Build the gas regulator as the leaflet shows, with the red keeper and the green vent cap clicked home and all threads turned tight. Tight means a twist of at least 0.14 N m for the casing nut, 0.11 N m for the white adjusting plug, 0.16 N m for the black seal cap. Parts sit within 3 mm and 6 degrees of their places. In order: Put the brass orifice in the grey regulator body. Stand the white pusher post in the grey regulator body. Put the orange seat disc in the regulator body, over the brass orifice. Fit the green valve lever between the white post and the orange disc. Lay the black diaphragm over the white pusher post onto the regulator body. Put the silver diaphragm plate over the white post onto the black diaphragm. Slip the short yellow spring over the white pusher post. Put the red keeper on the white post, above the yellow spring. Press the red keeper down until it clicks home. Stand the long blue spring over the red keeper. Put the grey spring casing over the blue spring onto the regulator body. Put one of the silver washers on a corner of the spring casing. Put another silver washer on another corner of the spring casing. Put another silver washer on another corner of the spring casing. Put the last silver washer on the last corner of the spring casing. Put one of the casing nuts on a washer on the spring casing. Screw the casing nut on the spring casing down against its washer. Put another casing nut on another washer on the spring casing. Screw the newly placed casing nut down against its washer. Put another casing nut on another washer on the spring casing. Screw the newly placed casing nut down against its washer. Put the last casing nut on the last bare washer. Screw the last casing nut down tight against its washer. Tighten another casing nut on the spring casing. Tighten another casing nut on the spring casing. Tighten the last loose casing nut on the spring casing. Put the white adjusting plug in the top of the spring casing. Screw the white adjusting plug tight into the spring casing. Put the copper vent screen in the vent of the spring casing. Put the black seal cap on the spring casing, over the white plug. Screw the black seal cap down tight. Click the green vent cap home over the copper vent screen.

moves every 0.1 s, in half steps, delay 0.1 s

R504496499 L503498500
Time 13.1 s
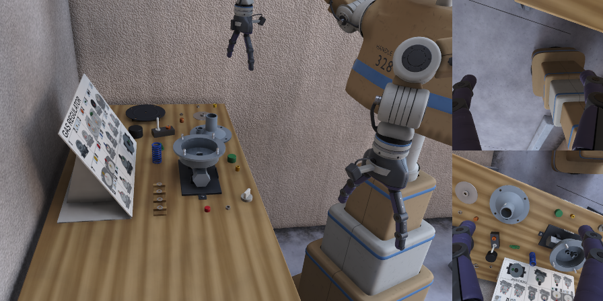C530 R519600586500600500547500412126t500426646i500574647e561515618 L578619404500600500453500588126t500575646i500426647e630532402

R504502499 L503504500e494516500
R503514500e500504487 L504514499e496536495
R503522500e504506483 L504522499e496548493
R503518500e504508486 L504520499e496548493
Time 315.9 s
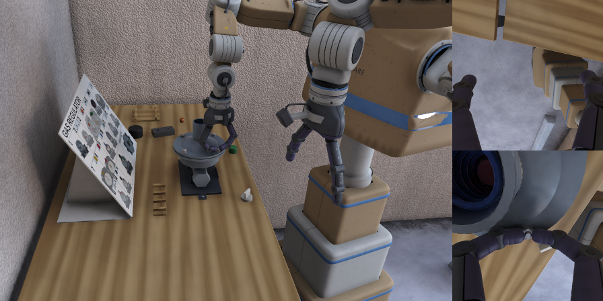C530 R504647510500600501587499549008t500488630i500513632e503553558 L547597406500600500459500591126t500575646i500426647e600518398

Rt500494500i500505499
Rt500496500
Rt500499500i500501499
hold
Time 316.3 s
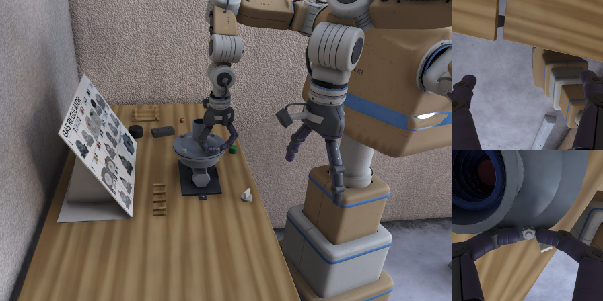C530 R503647510500600501588499548018t500482630i500518631e503554558 L547597406500600500459500591126t500575646i500426647e600518398

R503490503i500499500
R503480503
R503474500
R503474500e506476492
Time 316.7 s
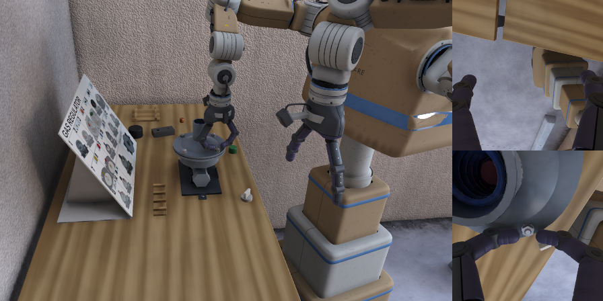C530 R504645510500600501587500548017t500483630i500517631e503552558 L547597406500600500459500591126t500575646i500426647e601518398

R501480502e506478492
Re503492495
hold
hold
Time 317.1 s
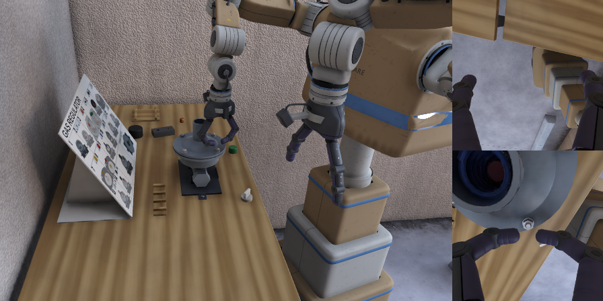C530 R504642510500600501587499548017t500483630i500517631e504548558 L547597406500600500459500591126t500575646i500426647e601518398

hold
R503498503500500500500
hold
R503496503
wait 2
R500498503i500499500
R487492500500506500500
R468488496500516500500
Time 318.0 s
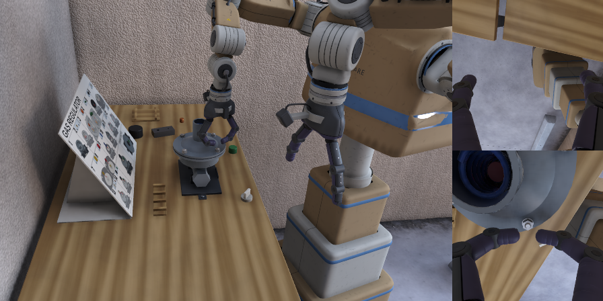C530 R504642510500600501587499548017t500483630i500517631e504548558 L547597406500600500459500591126t500575646i500426647e601518398

R437488488500532500500
R412492483500542500500
R407504487498544501500
R421518491500538503500
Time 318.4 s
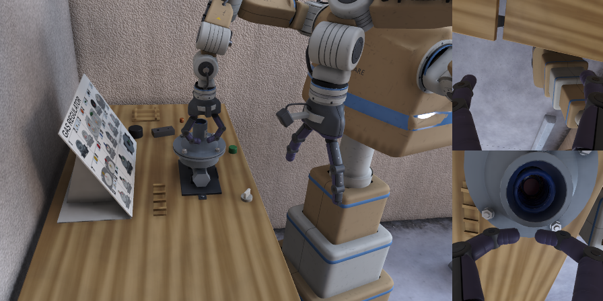C530 R491640507501600501596498529016t500483630i500516631e505549554 L547597406500600500459500591126t500575646i500426647e601518398

R453532498500524503500
R488536502
R502522506
R504506505
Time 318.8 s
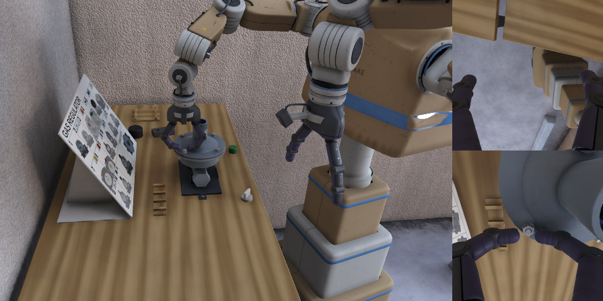C530 R479646506501600501599499511016t500483630i500516631e506556548 L547597406500600500459500591126t500575646i500426647e601517398

hold
hold
Rt500505500i500495500
hold
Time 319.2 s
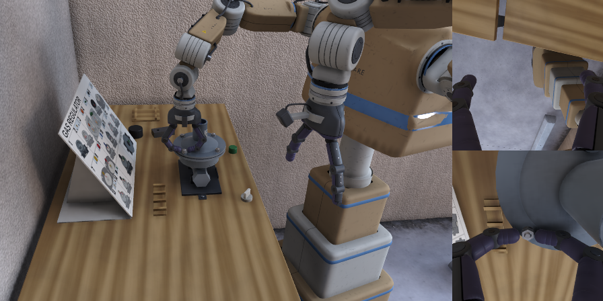C530 R480647506500600501599500511016t500483630i500516631e506556549 L547597406500600500459500591126t500575646i500426647e601517398

Ri500495500
Rt500499500i500499499
Rt500508494i500485490
Rt500517487i500473478
Rt500522483i500467470
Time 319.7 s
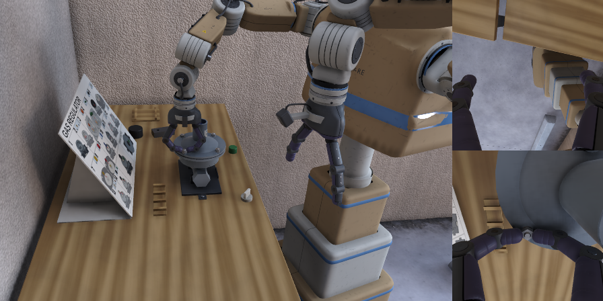C530 R480647506500600501599500511008t500487629i500512630e506556549 L547597406500600500459500591126t500575646i500426647e601517398

hold
R503496503500504500500t500523483i500466470
R503498503500520500500i500466469
R503498503500538500500t500522482
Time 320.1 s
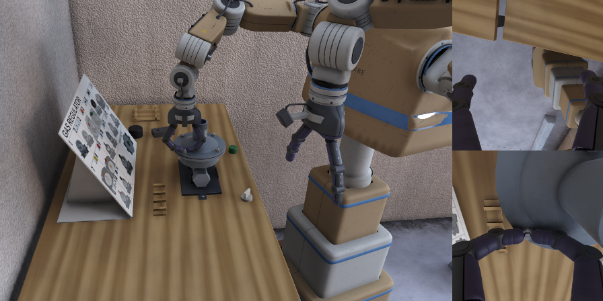C530 R480647506500600501599500511007t500488629i500512630e506556549 L547597406500600500459500591126t500575646i500426647e601517398

R503498503500548500500
R503498503500550500500
R503498503498550501500
R503498503498548501500e502500499
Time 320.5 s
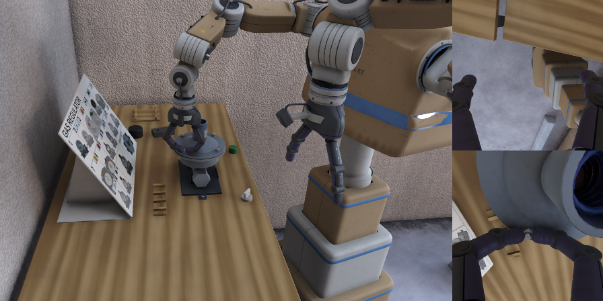C530 R480647506501600501598500478007t500488630i500512631e506558549 L547597406500600500459500591126t500575646i500426647e601517398

R503498503500548500500
R503498503500548500500
R503498503500548500500e502500493
R503498503500550500500
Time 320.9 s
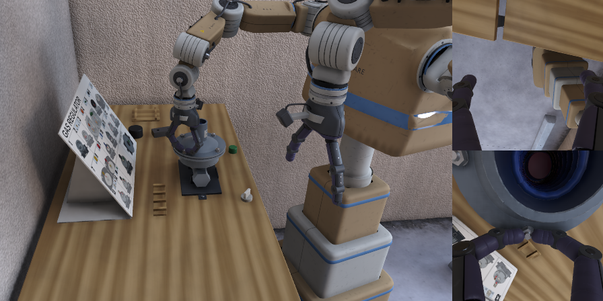C530 R480647506500600500583500445007t500488630i500512631e505558550 L547597406500600500459500591126t500575646i500426647e600517398

R503498503500550500500
R503498503500548500500e499500493
R503498503500536500500
R503498503500524500500
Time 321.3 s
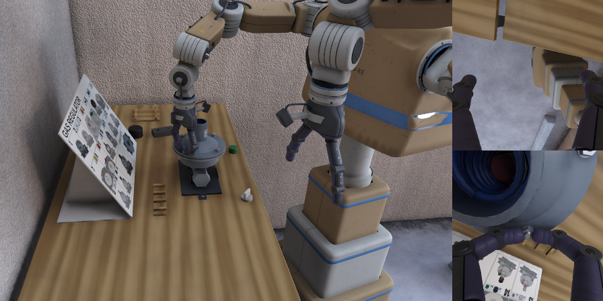C530 R480647506500600500558500419007t500488630i500512631e505558549 L547597406500600500459500591126t500575646i500426647e601518398

R503498503500520500500
R503498503500496500500
hold
hold
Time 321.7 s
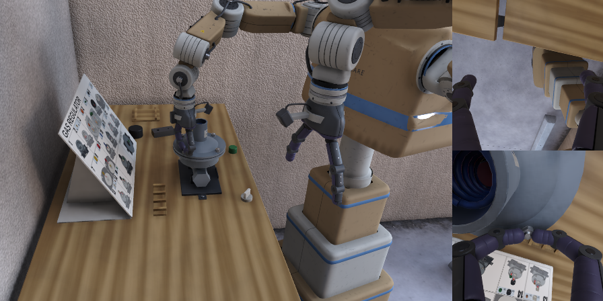C530 R480647506501600501551500414007t500488630i500512631e505558549 L547597406500600500459500591126t500575646i500426647e601518398

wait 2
Rt500517488i500473479
Rt500505497i500490495
Rt500499500i500501500
Rt500496500i500503500
Rt500494500i500506500
hold
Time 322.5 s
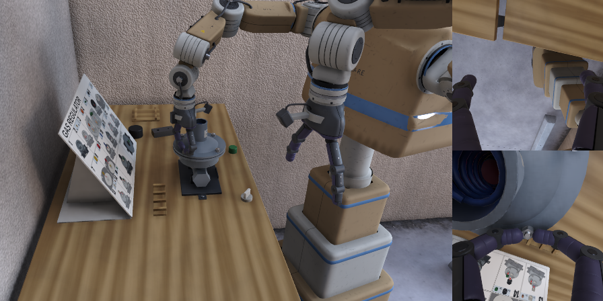C530 R480647506501600501552500415011t500486630i500514631e505558549 L547597406500600500459500591126t500575646i500426647e601518398

Rt500498500
Ri500500499
R503494503
R503484503t500501500i500499500
R503476503
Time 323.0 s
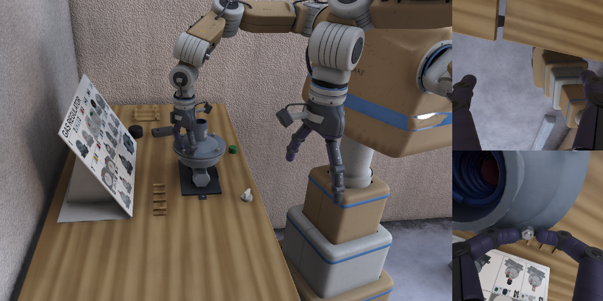C530 R479647506501600501552500415018t500482630i500517630e505558549 L547597406500600500459500591126t500575646i500426647e601518398

R503472503e505476493
R504476502502500499500
R504484502
hold
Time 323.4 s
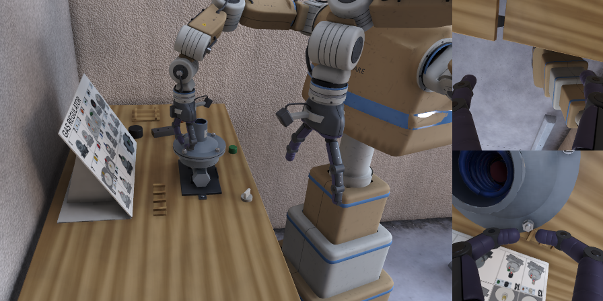C530 R479642506501600501552500415017t500483630i500516631e506553549 L547597406500600500459500591126t500575646i500426647e600517398

hold
R503494503
R503480503
R504462505
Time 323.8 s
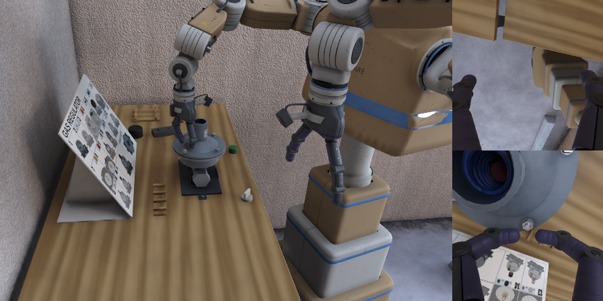C530 R479641506501600501552501415017t500483630i500516631e506553549 L547597406500600500459500591126t500575646i500426647e600517398

R510434512500494500500e505448512
R521416524500486500500e508422528
R542434553500472500500e499432561
R562464579500458500500e491456591
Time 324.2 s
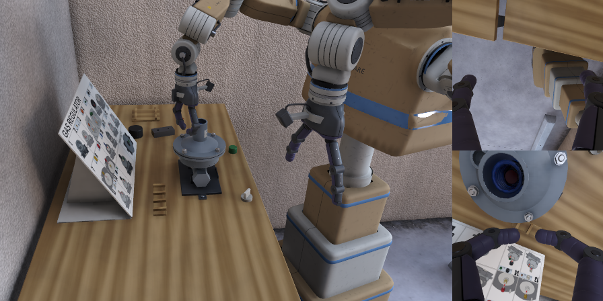C530 R481629508501600501557501418016t500483630i500516631e507542553 L547597406500600500459500591126t500575646i500426647e601517398

R572488591499448498500e492476601
R573510593500446497500
R565532586500450497500
R551552570499456498500
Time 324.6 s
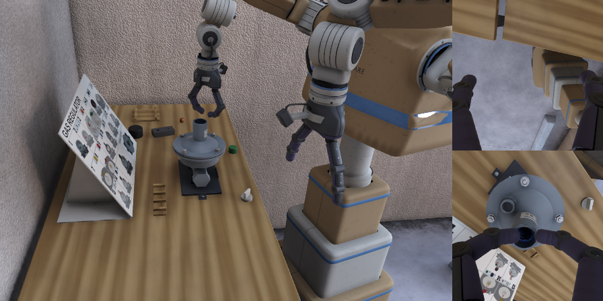C530 R496626526500600501582501442016t500483630i500516631e505535575 L547597406500600500459500591126t500575646i500426647e600517398

R522574539502472499500
R495584507502488499500
R489570496
R495548497
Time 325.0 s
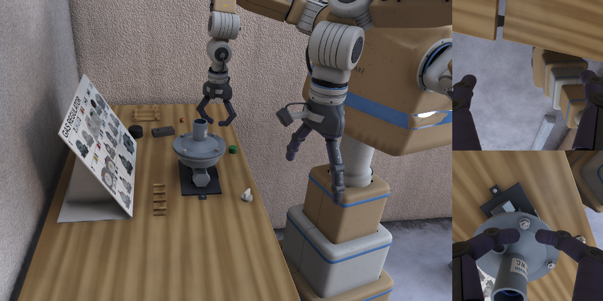C530 R501640535500600501592500462016t500483630i500516631e503544581 L547597406500600500459500591126t500575646i500426647e600517398

R502522499
hold
hold
hold
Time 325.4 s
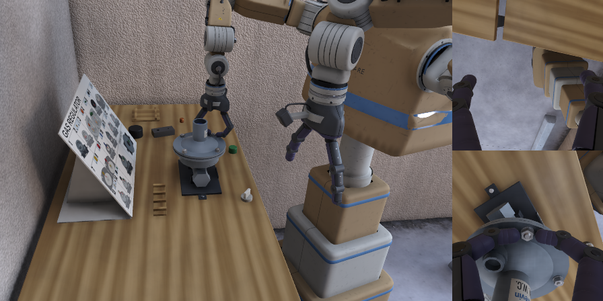C530 R500647534501600501592500462016t500483630i500516631e502549579 L547597406500600500459500591126t500575646i500426647e601517398

hold
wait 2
R502496499
hold
hold
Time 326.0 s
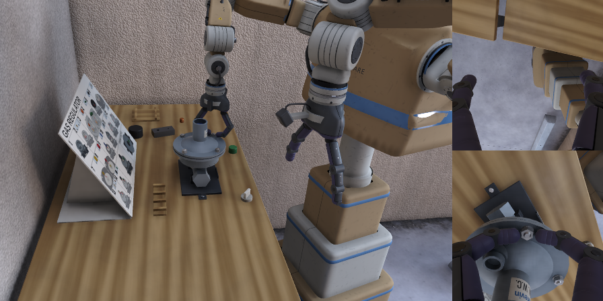C530 R500647534500600501592500462016t500483630i500516631e502549579 L547597406500600500459500591126t500575646i500426647e600517398

hold
Rt500504500i500495500
hold
Rt500504500i500495499
Rt500499500i500497500
Rt500507495i500486491
Rt500517488i500474480
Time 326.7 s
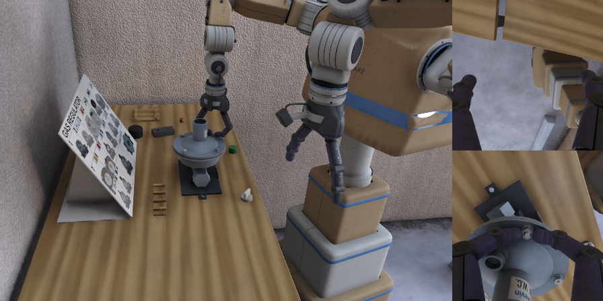C530 R500647534500600501592500462008t500487629i500511630e502549579 L547597406500600500459500591126t500575646i500426647e600517398

Rt500523482i500468469
Rt500522483i500468470
R501498502t500523482i500466469
hold
R501498502500510500500
R501498502500528500500
R501500502500540500500
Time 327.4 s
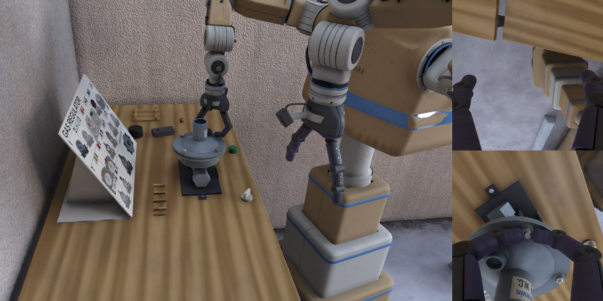C530 R500647534501600501590500457007t500488630i500512631e502549579 L547597406500600500459500591126t500575646i500426647e600517398

R503500500500542500500
R503500500500542500500
R503500500500544500500
R503500500500544500500
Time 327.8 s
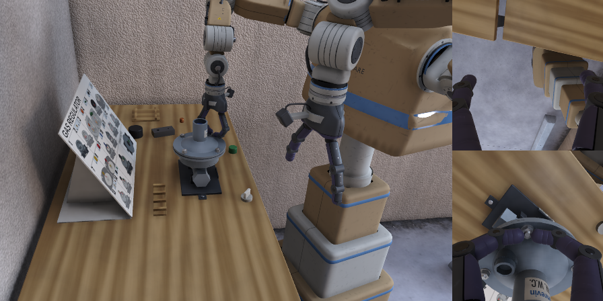C530 R500647534501600501572500430007t500488630i500512631e501550580 L547597406500600500459500591126t500575646i500426647e600517398

R503500500498542501500
R503500500498544501500
R503500500500544500500
R503500500500542500500
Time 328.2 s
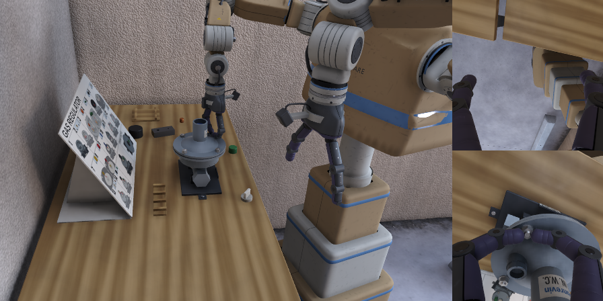C530 R499647534500600500549500413007t500488630i500512631e501552581 L547597406500600500459500591126t500575646i500426647e600517398

R503500500500544500500e499502498
R503498500500534500500
hold
R503500500500504500500
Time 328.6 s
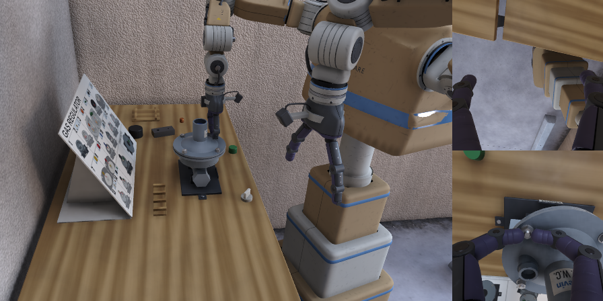C530 R499647534501600500522500402007t500488630i500511631e501552581 L547597406500600500459500591126t500575646i500426647e600517398

hold
hold
R503498500
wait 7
R503498500500498500500t500517488i500473479
R503500500500488500500t500505497i500490495
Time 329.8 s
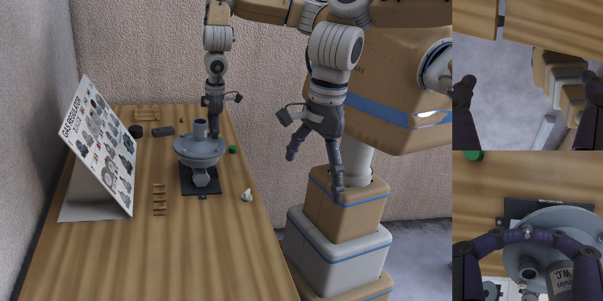C530 R499647534501600500521500402007t500488630i500511631e501552581 L547597406500600500459500591126t500575646i500426647e600517398

R504500502500458500500t500499500i500501500
R504500502500426500500t500497500i500503500
R504500502500410500500t500495500i500505500
R501498502500408500500
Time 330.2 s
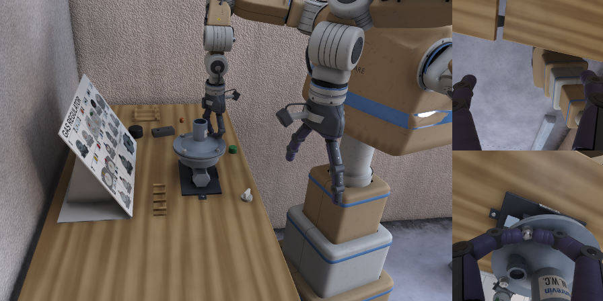C530 R500647534501600500556500417011t500485630i500513631e501552581 L547597406500600500459500591126t500575646i500426647e600517398

R501496502500410500500e502484487
R501496502500414500500
R503496500500448500500t500501500
R503498500500480500500
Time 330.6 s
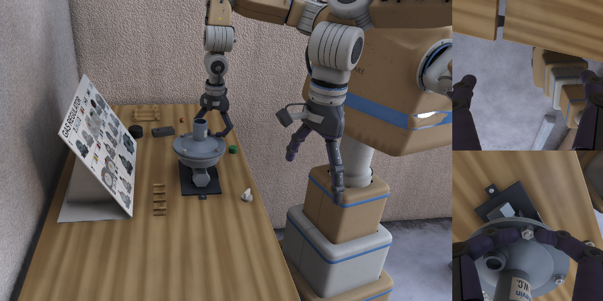C530 R500647534501600501594499466017t500482630i500516631e502549580 L547597406500600500459500591126t500575646i500426647e600517398

hold
Ri500500499
Rt500505500i500494499
hold
Ri500495500
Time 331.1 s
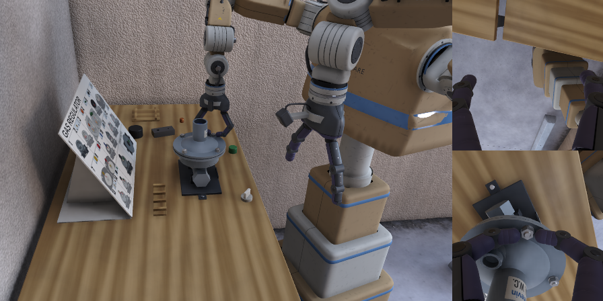C530 R500647534501600501595499469014t500484630i500515631e502549579 L547597406500600500459500591126t500575646i500426647e600517398

Rt500499500i500499500
Rt500508495i500486491
Rt500517487i500474479
Rt500522482i500468470
hold
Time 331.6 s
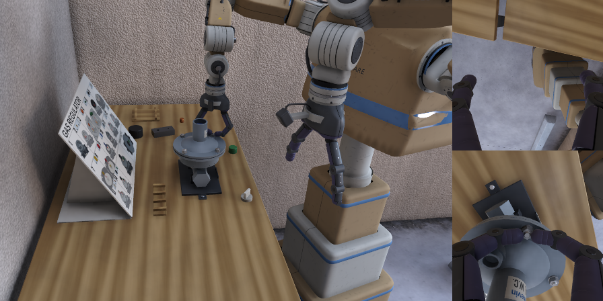C530 R500647534501600501595499469008t500487629i500511630e502549579 L547597406500600500459500591126t500575646i500426647e600517398

R503498503498504501500t500523482i500466469
R503498503498520501500
R501498502500536500500
R501498502500546500500t500523481
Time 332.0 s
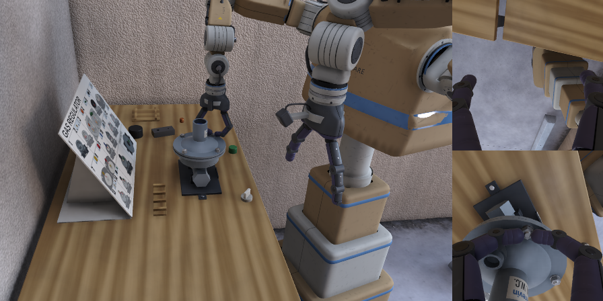C530 R500647534500600500593500463007t500488630i500512631e502549580 L547597406500600500459500591126t500575646i500426647e600517398

R501498502500546500500
R503498503500546500500
R503498503500546500500
R504498502500548500500
